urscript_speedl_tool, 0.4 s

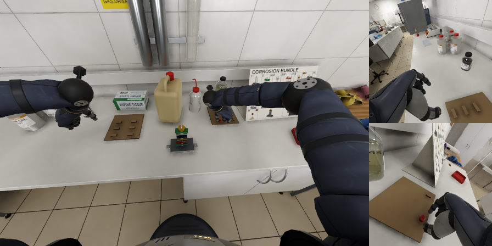R 220 520 518, -1 99 17, 100 0 7, 14, tips 15 26 124, 16 67 125, 6 44 75, -10 40 66, -21 39 60. L -412 360 356, -8 92 38, 98 0 20, 39, tips 15 -9 124, 15 -84 125, 7 -44 74, -10 -40 66, -21 -39 60. Base. Camera 562, 0 73 68, 100 0 0

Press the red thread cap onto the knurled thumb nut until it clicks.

speedl(in_tool([0.017, 0.001, 0.039, 0.00, 0.00, 0.00]), a=5) # right
rq_move(218) # right
set_thumb([0.000, 0.000, 0.000]) # right
set_index([0.000, 0.000, 0.000]) # right
set_middle([0.000, 0.000, 0.000]) # right
set_ring([0.000, 0.000, 0.000]) # right
set_little([0.000, 0.000, 0.000]) # right
speedl(in_tool([0.000, 0.000, 0.000, 0.00, 0.00, 0.00]), a=5) # left
rq_move(152) # left
set_thumb([0.000, 0.000, 0.000]) # left
set_index([0.000, 0.000, 0.000]) # left
set_middle([0.000, 0.000, 0.000]) # left
set_ring([0.000, 0.000, 0.000]) # left
set_little([0.000, 0.000, 0.000]) # left
set_base([0.000, 0.000, 0.000])
